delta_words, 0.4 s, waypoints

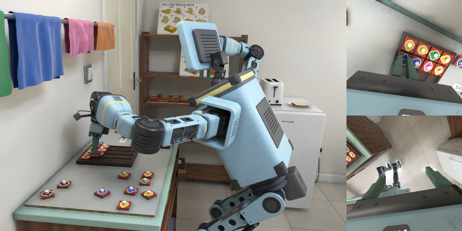R 194 259 1730, 0 100 0, 43 0 90, 110. L -307 465 1122, -17 98 -2, -7 0 100, 10. Base. Camera 1392, 1 27 96, 100 -3 0

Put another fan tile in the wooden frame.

R right 0 L down 7 away 1 ccw 1 close 10 B500500500
